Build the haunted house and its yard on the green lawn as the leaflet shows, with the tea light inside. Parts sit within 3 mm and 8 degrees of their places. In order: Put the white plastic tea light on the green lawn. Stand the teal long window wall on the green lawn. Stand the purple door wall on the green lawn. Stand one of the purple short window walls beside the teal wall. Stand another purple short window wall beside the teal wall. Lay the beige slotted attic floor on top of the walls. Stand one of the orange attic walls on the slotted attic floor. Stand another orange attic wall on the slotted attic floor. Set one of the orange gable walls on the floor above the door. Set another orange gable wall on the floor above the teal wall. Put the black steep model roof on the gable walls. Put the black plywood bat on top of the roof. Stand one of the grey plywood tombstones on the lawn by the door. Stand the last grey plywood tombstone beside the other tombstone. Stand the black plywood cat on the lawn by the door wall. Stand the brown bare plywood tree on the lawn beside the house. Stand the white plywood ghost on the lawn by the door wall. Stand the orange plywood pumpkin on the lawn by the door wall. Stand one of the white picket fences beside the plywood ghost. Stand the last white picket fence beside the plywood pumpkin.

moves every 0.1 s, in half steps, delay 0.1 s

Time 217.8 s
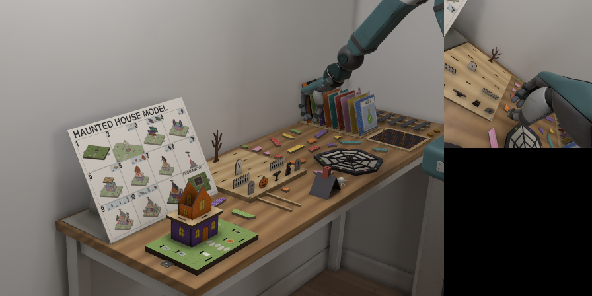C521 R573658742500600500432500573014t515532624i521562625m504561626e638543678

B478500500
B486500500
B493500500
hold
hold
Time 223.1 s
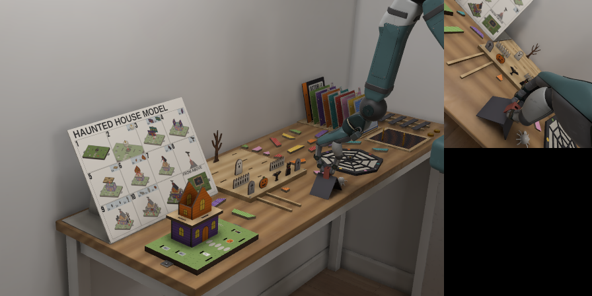C521 R583688711500600500416500554013t515530625i521558626m504558626e628550686

R498470501
R494446510500502500500t501515495
R490428524500504500500
R485420535500506500500
R480418543500506500500
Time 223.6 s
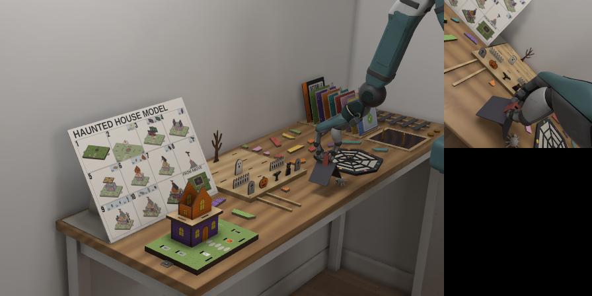C521 R581676714500600500417500556013t515530625i522559626m504558626e636545682

R479420545500506500500
R478420548500506500500
R478420548500506500500
R478420548501506502500
R482428542
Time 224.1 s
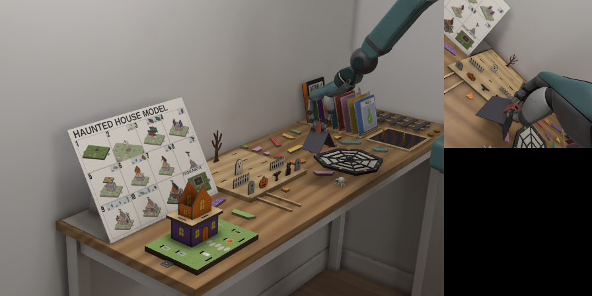C521 R576656726500600500420500560013t515530625i522558626m504558626e648539676

R487444534500504500500
R491460525
R493474517500502500500
R496484509
hold
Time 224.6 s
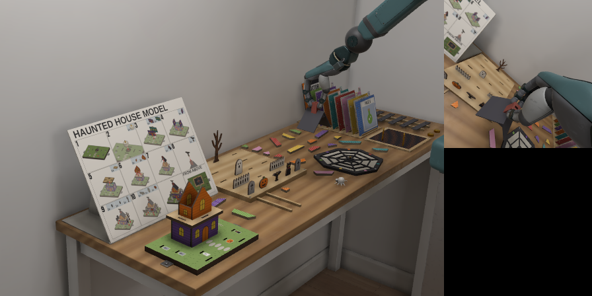C521 R573644733500600500422500563013t515530625i522558626m504558626e652537674

hold
hold
B501500500
B507500500
B516500500
B526500501
